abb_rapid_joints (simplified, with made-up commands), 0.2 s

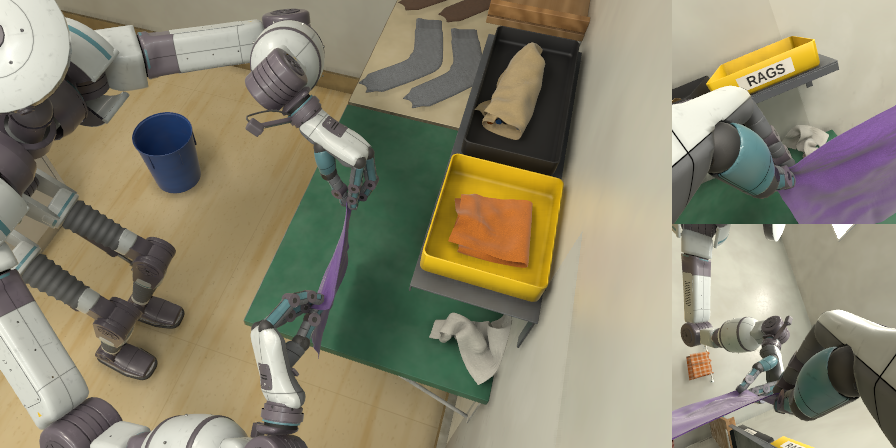R joints 80 30 -14 82 145 -82 -109, 777 -155 1062, 27 96 -11, -66 26 70, 0, tips 18 46 154, 26 60 154, 6 62 154. L joints 116 41 -57 116 52 -85 67, 777 62 1083, 23 -25 -94, -97 2 -24, 0, tips 19 -46 154, 27 -63 155, 6 -61 154. Torso joints 290. Base. Camera 962 -535 1918, -19 53 -83, 95 32 -1
T_ROB_R: MoveAbsJ [80.2,30.3,-14.4,82.3,145.1,-81.6,-109.2], v10, fine, tool0;
T_ROB_R: g_MoveTo 0.0;
T_ROB_R: Set_thumb [17.5,46.4,154.4];
T_ROB_R: Set_index [26.3,59.7,153.5];
T_ROB_R: Set_middle [5.8,61.8,154.2];
T_ROB_L: MoveAbsJ [116.1,41.5,-56.7,116.3,52.3,-84.9,67.2], v10, fine, tool0;
T_ROB_L: g_MoveTo 0.0;
T_ROB_L: Set_thumb [19.1,-46.1,154.2];
T_ROB_L: Set_index [27.0,-63.4,154.9];
T_ROB_L: Set_middle [6.3,-61.1,154.3];
Set_torso [289.6];
Set_base [0.0,0.0,0.0];

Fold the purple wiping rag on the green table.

T_ROB_R: Set_thumb [24.8,79.2,141.6];
T_ROB_R: Set_index [28.9,44.1,146.5];
T_ROB_R: Set_middle [6.6,53.6,149.9];
T_ROB_L: Set_thumb [24.7,-77.0,142.4];
T_ROB_L: Set_index [28.8,-42.5,146.5];
T_ROB_L: Set_middle [6.8,-52.7,149.8];
Set_base [-0.1,0.0,0.0];
